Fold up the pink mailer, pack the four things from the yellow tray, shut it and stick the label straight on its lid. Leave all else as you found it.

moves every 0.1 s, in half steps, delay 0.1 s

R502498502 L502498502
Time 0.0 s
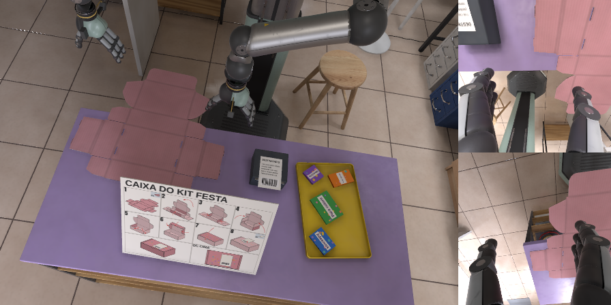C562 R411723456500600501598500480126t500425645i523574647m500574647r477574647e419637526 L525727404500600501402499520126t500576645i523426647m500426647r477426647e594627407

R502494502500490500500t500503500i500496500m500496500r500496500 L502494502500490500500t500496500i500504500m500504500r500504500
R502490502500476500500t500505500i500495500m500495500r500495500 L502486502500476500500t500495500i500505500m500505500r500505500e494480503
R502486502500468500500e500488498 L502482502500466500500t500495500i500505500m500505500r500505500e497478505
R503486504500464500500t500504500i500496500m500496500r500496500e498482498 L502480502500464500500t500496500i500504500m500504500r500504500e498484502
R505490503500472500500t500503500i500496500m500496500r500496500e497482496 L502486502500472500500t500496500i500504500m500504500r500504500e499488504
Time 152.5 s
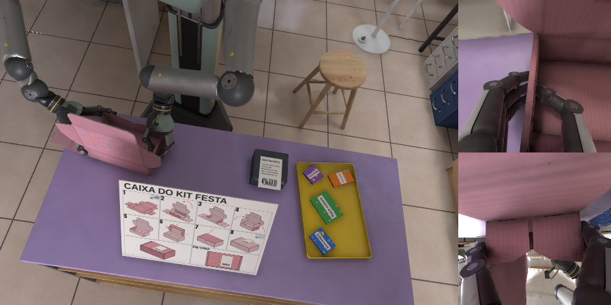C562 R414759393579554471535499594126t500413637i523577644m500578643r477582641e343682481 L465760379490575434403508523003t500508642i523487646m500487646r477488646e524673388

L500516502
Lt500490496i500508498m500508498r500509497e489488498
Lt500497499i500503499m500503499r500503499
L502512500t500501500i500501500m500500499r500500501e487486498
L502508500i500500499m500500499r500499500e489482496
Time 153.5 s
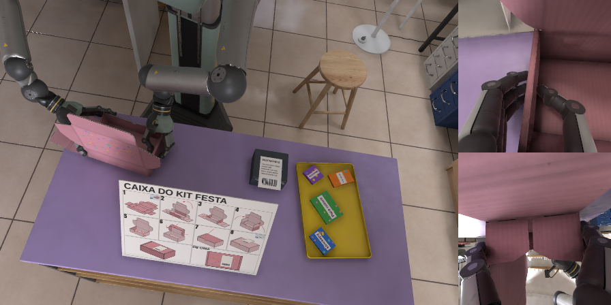C562 R414759393578554470536499593126t500412637i523576645m500578643r477582641e343682482 L465761379490575435403508523011t500513643i523483646m500484646r477485646e518665386

Li500501500m500501500r500499500
Lm500501500
Lt500499499
hold
L502498502t500500499i500499500m500498500r500499500
L505494505501504506500
Rt500512506m500490504r500499500 L510490508504510511500t500499500m500499500r500501500
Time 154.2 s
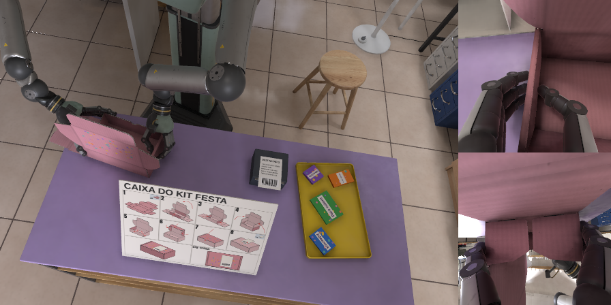C562 R414759393578554470536499593126t500412637i523576645m500578643r477582641e343682482 L465761378490575435403508523012t500514642i523484646m500484646r477484646e518664386

L513490512505514513500t500498500r500501500
L511490516505514515500t500506503i500501500m500500501e582460500
L507492515505514515500i500504500m500503500r500504500e575458506
L504492509502510512500t500506502m500504500r500505500e558468503
L503494506502508508500t500503501i500504500m500505500e538478505
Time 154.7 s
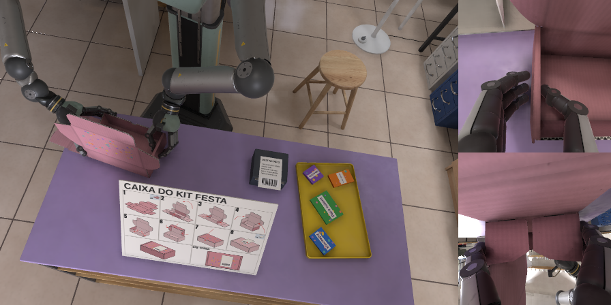C562 R414759393578554470536499593126t500412637i523576645m500578643r477582641e343682482 L466759381475575439406495533017t500518644i523484646m500483646r477485646e536657385

L503496504503506506500i500504500m500504500r500505500e530488506
Li500504500m500504500r500505500
L500500502i500505500m500504500r500501500e513508506
L498500502498500500500i500501500m500504500r500499499e515518503
Rt500513507m500491504r500501500 L500500502498498498500t500495498i500502499m500501499r500504498e507522505
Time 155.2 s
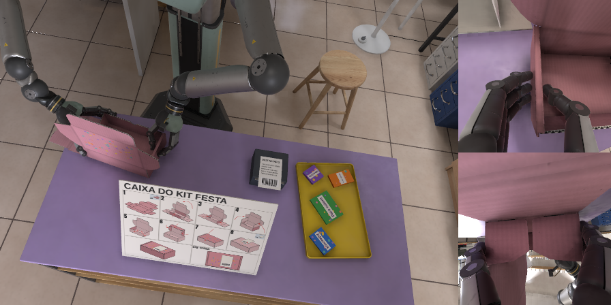C562 R414759393578555470537499593126t500412637i523576645m500578643r477582641e343682482 L467758381469575441407491537015t500522645i523489647m500489647r477489647e544656387

L498500502500498498500t500487495i500506497m500504497r500508497e498516502
Rt500516508i500485505m500489505r500498501 Lt500480492i500510496m500509496r500512496e498506500
Lt500481492i500511495m500510496r500512496
Lt500485494i500511496m500510497r500512496
Rt500516508m500487505
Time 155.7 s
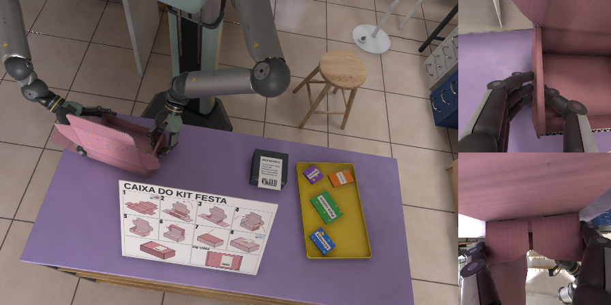C562 R414759393578555470537499593126t500412637i523576645m500579643r477582641e343682482 L467759381471575441407492536005t500514643i523492646m500492645r477492646e545658387

Lt500488495i500508497m500507497r500509496
Lt500495499i500503499m500502499r500503499e504504499
L496496503t500502501i500499501m500499501r500501500e509510504
L496496503500502502500t500494498i500504499m500503499r500505498e515508505
L498496502501502504500t500485494i500509496m500509497r500510496e517502505
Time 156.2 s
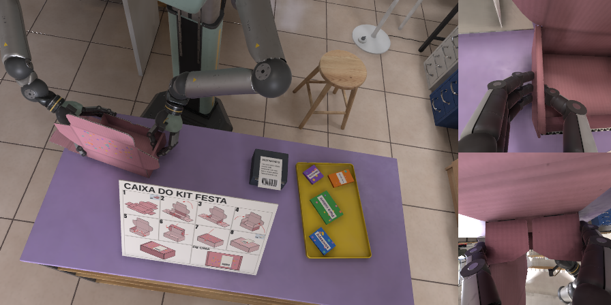C562 R414759393578555470537499593126t500412637i523575645m500578644r477581641e343682482 L467758381471575441407492536007t500516644i523491646m500491646r477491647e546659388

Lt500481491i500512495m500511495r500512495e515504505
L500498502t500483492
L500500502500500500500t500483492m500511496r500513495e505510505
L498498502500498498500r500512495
L498498502
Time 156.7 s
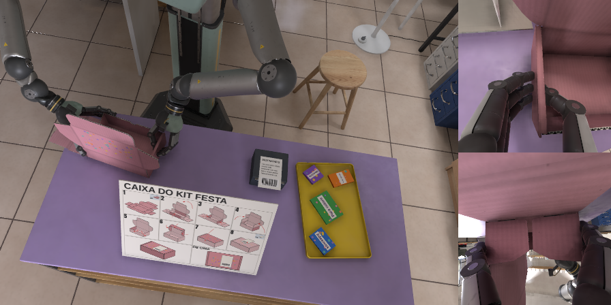C562 R414759393578554470537499593126t500412637i523575645m500578644r477581641e343682482 L467758381470575441407492536004t500514644i523492646m500492646r477492646e549662389

hold
Rt500518508m500489504
hold
Rt500514507i500488504m500491504r500499500
Rt500505503i500495502m500497502r500499500
Rt500499500i500500501m500500501r500501500
R502500502t500499499i500501500m500499500
Rm500499500r500502499
Rt500499499m500499500
Rt500497498i500502499m500502498r500503497
Rt500494495i500507496m500508494r500508495
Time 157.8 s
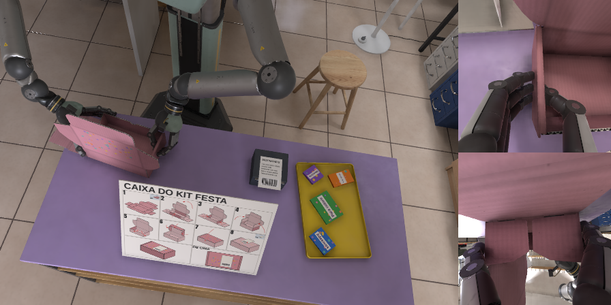C562 R414759393578555469537500593126t500409635i523578644m500581642r477584640e343682482 L467758381471575441407492536004t500514644i523492646m500492646r477492646e549662389

Rt500491491i500513491m500515490r500513492
Rt500491492i500516489m500515491r500515492
Rt500494495i500514490r500510494
Rt500498499i500509494r500504498
Rt500501501r500499500
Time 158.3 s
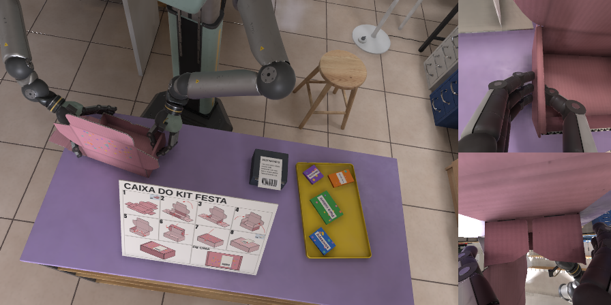C562 R414759393578555469537500593126t500400627i523595633m500596633r477600630e343682483 L467758381471575441407492536004t500514644i523492646m500492646r477493646e549662389

Rr500498501
Rr500498501
R498498502
hold
R496498503
R496498503
R493498505
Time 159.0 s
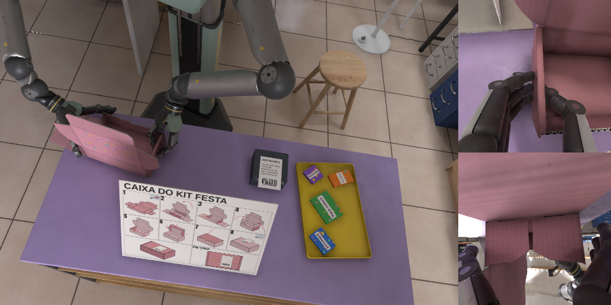C562 R413759393578555469537500593126t500401628i523598632m500596632r477598632e343682483 L467758381471575441407492536004t500514644i523492646m500493646r477493646e549662389

R485496507
R474494511
R464490515t500501501i500498501m500498501r500498501
R466486523497498507500t500505504i500494503m500495503r500494503
R476480531492494512500t500508507i500491506m500491506r500491506
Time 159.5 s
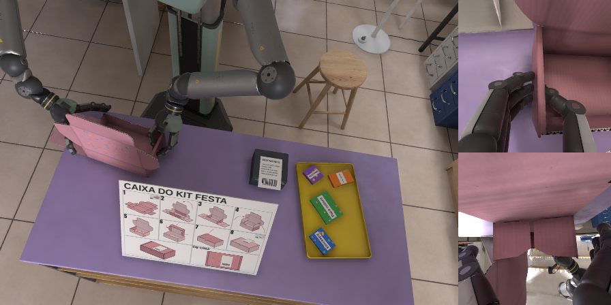C562 R407758395578555469537500593126t500402629i523596632m500595633r477596632e340679487 L467758381471575441407492536004t500514644i523492646m500493646r477493646e549662389

R482476534491490514500t500511509i500490507m500489507r500490507
R484476534492492514500t500512509i500489508m500489508r500489508
R493472528500502512500t500513508i500489507m500489507r500489507
R505464524508512509500t500513508i500488507m500489507r500488507
R512458518512520508500t500512506i500488505m500489505r500488505
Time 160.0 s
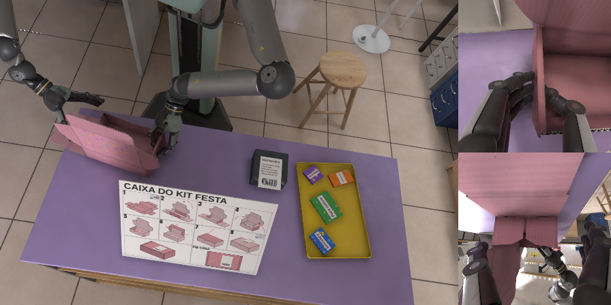C562 R403751404571563469534508594126t500416640i523581642m500580643r477581642e335673495 L467758381471575441407492536004t500514644i523492646m500493646r477493646e549662389

R513458516516524507500t500510504i500488503m500488503r500488503
R515458515515524505500t500509502i500490501m500488501r500490501
R516458511515524505500i500491501m500490500r500491501
R525468503517524505500t500504500i500491500m500491499r500491500
R535474489517524503500t500504500i500490500m500490500r500490500
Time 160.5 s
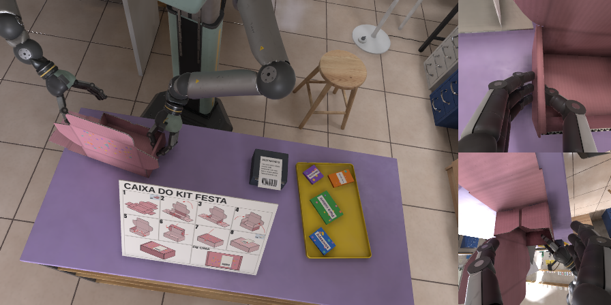C562 R406742407561571464552499586117t500429645i523566647m500564647r477566647e332669500 L467758381471575441407492536004t500514644i523492646m500493646r477493646e549662389

R540480484516524501500t500507500i500489500m500490500r500489500e510494457
R539482482516524501500t500510500i500489500m500489500r500489500
R540482484516524501500t500511500i500489500m500489500r500489500
R540482484516524501500t500510500i500489500m500489500r500489500
R537486483516524499500t500510499i500489500m500489500r500489500
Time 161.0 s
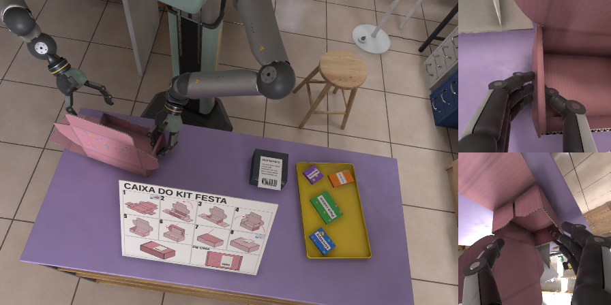C562 R416736402550578463572486568088t500441646i523548647m500547647r477548647e336667487 L467758381471575441407492536004t500514644i523492646m500493646r477493646e549662389

R535492481516526497500t500510499i500488500m500488500r500488500
R533498481518526497500t500510500i500488500m500488500r500488500
R529502482517524495500t500511500i500488500m500488500r500488500
R529504480515524493500t500511500i500488500m500488500r500488500
R529504480515524493500t500511500i500488500m500488500r500488500
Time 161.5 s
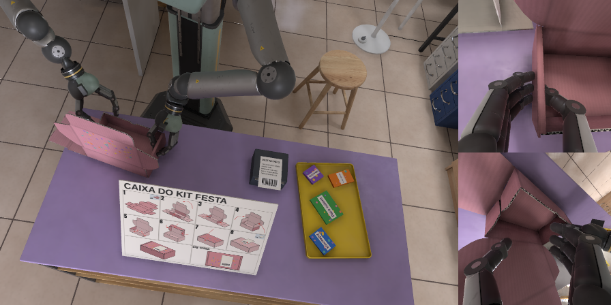C562 R425735396544582464585474546057t500454645i523531647m500529647r477531647e342669475 L467758381471575441407492536004t500514644i523493646m500493646r477493646e549662389

R529504480515524493500t500510500i500495500m500495500r500495500
R531504480515524493500t500511500i500495500m500495500r500495500
R531504480517526493500t500512500i500496500r500496500
R529506480517526495500t500512500
R529506480515524495500t500506500i500499500r500499500
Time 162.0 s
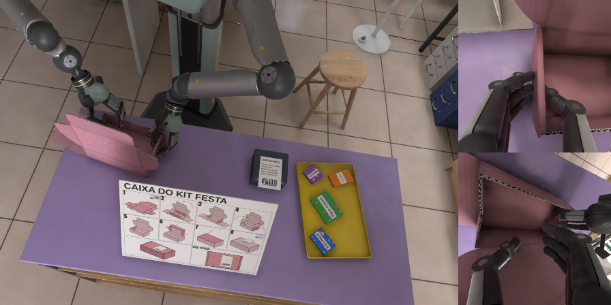C562 R432737390542585467591463520033t500470645i523520647m500520647r477520647e350671464 L467758381471575441407492536004t500514644i523493646m500493646r477493646e549662389

R528506478513524493500t500505498i500496499m500497499r500496499e532504465
R528510476511522492500t500502500i500499500m500499500r500499500e529504470
R525516473509518492500t500504500e530510474
R523518473507514493500t500504499i500498499m500498499r500498499
R525518473507514493500t500501500i500501500m500501500r500501500
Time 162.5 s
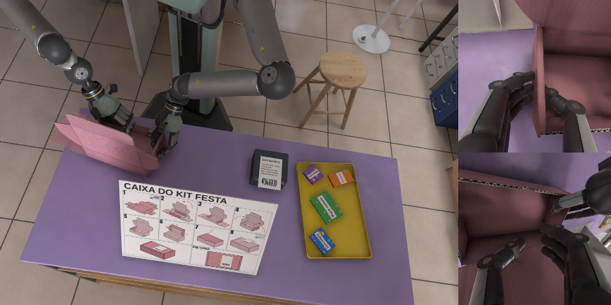C562 R439740384541586468590457500025t500476645i523518647m500518647r477518647e356672458 L467758381471575441407492536004t500514644i523493646m500493646r477493646e549662389

R525518473507516493500t500502500
R525518473507516493500t500504499i500499500m500499500r500499500
R528518474505512495500t500508498i500496499m500496499r500496499
R531516480502506498500t500501500i500501500m500501500r500501500 Lt500482491i500509496m500511495
R536514485t500498501
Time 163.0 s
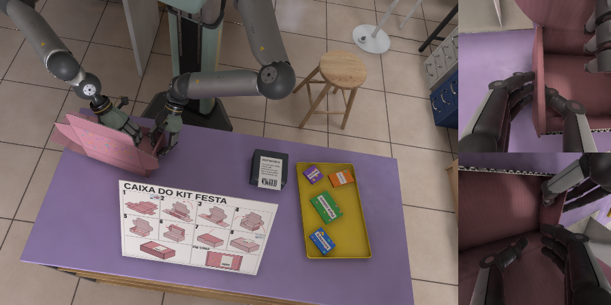C562 R446745376542585468586452485018t500481644i523517646m500517646r477517646e365677452 L467758381471575441407492536004t500514644i523493646m500493646r477493646e549662389

R536514487
R523508491t500498501
hold
hold
hold
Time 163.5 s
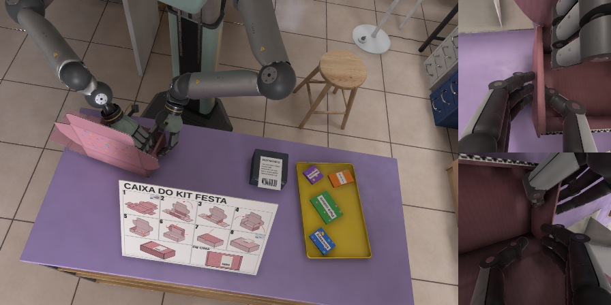C562 R453749372542585468586452484022t500480645i523519646m500519646r477519646e371679448 L467758381471575441407492536004t500514644i523493646m500493646r477493646e549662389

hold
hold
R498498502
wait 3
R510490508507502497500
R521484512513504495500
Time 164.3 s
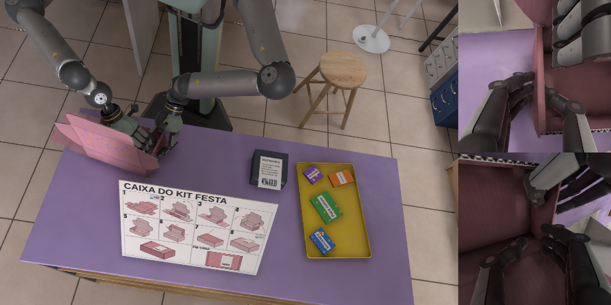C562 R453748373543585469586451483022t500479645i523519646m500519646r477519646e371678448 L467758381471575441407492536004t500514644i523493646m500493646r477493646e549662389

R524486506511502496500
R518496500
R510504498500500500500
R502510502
R498512502 L498500502
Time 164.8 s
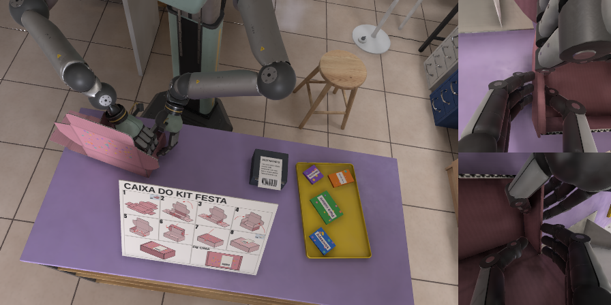C562 R458747373544586473585451480022t500479645i523519646m500519646r477519646e375678446 L467758381471575441407492536004t500514644i523493646m500493646r477493646e549662389

R498512502 L498502502
R498512502 L498504502
R498514502 L498506502
R499518504i500498501 L498508502
R499518504 L500510502
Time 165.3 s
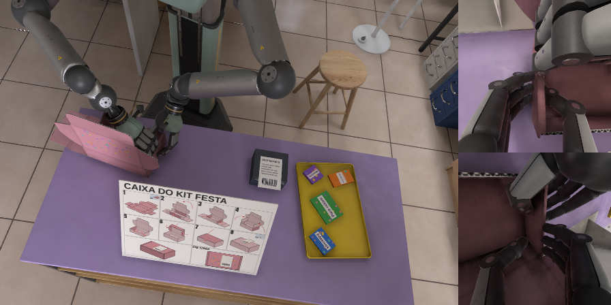C562 R458749373544585473584450480022t500479645i523521646m500519646r477519646e375679446 L467759381471575440407492536004t500514644i523492646m500493646r477493646e549662389

R497518505i500496501
R498518502
R498518502i500494500 L498510502
Rm500499501
Ri500493500
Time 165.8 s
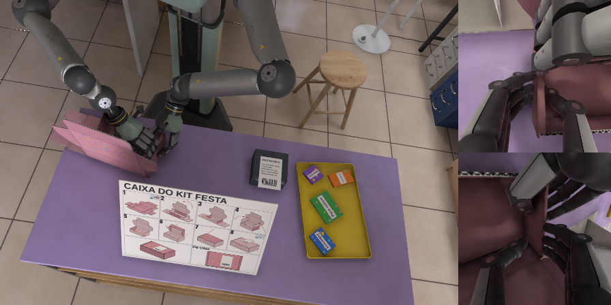C562 R458750373545585473584449480023t500479645i523523647m500520646r477519646e375680446 L467759381471575440407492536004t500514644i523493646m500493646r477493646e549662389

Ri500492500m500498501
R497518505
R497520505497500507500i500491499
R497522505493500507500
R495524505i500490499
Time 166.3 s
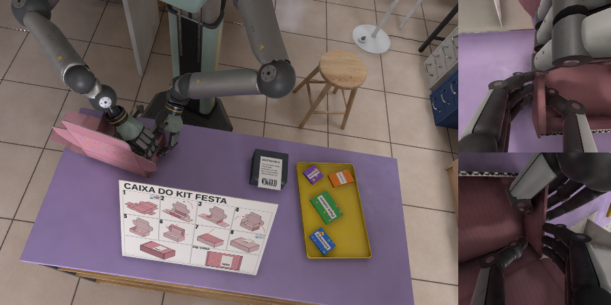C562 R458750373545585470584449481022t500479645i523522647m500519647r477519646e375680447 L467759381471575440407492536004t500514644i523493646m500493646r477493646e549662389

R495526505497502507500 Lt500486494i500506498m500508497r500508497
R497526505497500507500i500489499 L498508502t500495498i500502499m500503499r500503499
Lt500501500i500499500m500499500r500499500
R495524505i500488499 L498506502
Ri500487499 L498502502t500501500i500499500m500499500
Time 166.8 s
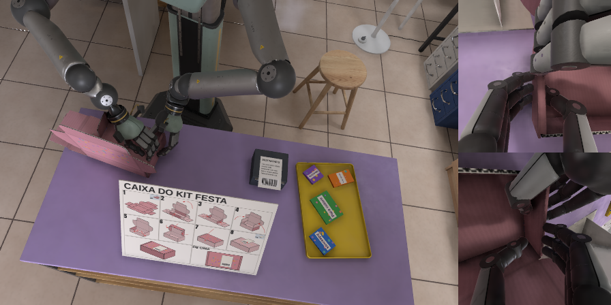C562 R458750373545584469584449482022t500479645i523522647m500519647r477519646e374681448 L467759381471575441407492536007t500516644i523491646m500491646r477491647e549662389

L498496502i500499500r500499500
Ri500486498m500498499 Lt500503500i500497500m500497500r500497500
L500496500t500504500i500496500m500496500r500496500
R495522505i500485497 L500496500t500504499m500496499r500497499
Ri500484497 Lm500498500
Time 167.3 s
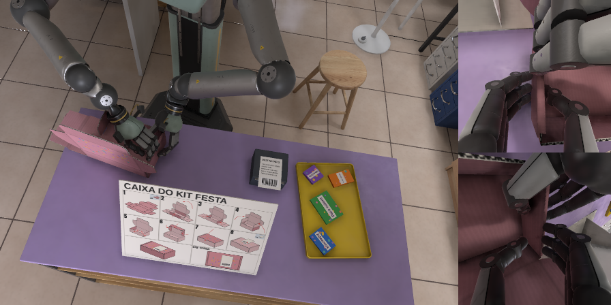C562 R458750373545584469584449482022t500479645i523522647m500519647r477519646e374681448 L467759381471575441407492536015t500520644i523488646m500488646r477488647e549662389

hold
Ri500484497
Ri500483497 Lm500501500
Lt500499500
Ri500483496 Lt500498500
Ri500482496m500499500
L498500500t500497500
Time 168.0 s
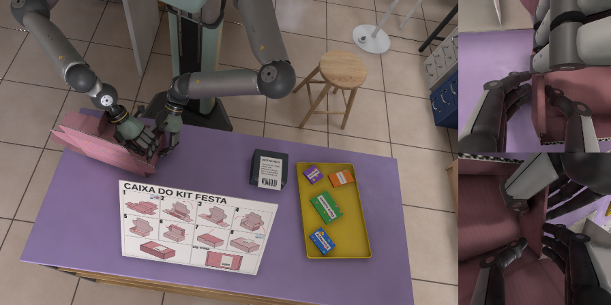C562 R458750373544584469584449482021t500479645i523521647m500518646r477519646e374681448 L467759381471575441407492536017t500522644i523486646m500487646r477487646e549662389

Ri500482496
hold
L500500500t500498500
Ri500482495
R493518507i500481495m500500501 Lt500498500
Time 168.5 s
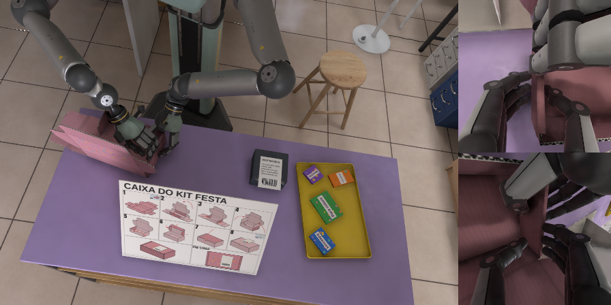C562 R458750373544584469584449482021t500479645i523521647m500518646r477519646e374681448 L467759381471575441407492536016t500521644i523486646m500487646r477487646e549662389

R496508511503502507500
R494498511506502509500
R494492511506500511500m500501500
R492490510506500511500 Lt500498499
R491494508506500509500i500489496
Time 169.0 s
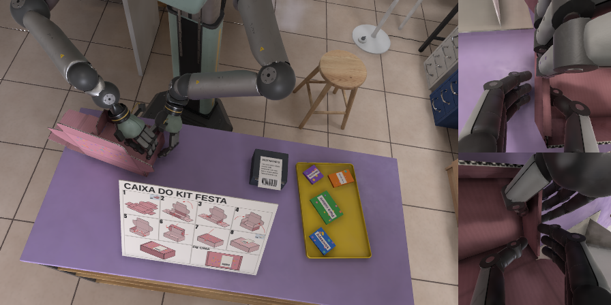C562 R458748374540587472586454479022t500479645i523513646m500519647r477519646e375679446 L466759381470575441407491536017t500522645i523486646m500487646r477486646e549662389

R493500507505500505500i500491496
R493506507i500492496 Lt500495498
R491510508i500493496 Lt500494498
R491514506i500494496 Lt500493498
R491516506i500494497
